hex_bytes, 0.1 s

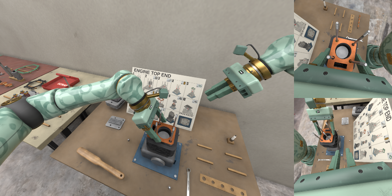R 230 255 305, -66 74 9, 11 -2 99, 19. L 51 362 234, 54 82 -19, -34 0 -94, 79. Base. Head 0 41. Camera 568, 0 66 75, 100 0 0

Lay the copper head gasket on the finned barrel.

800800800800800800D457FE7FE80E800800800686800800800800800
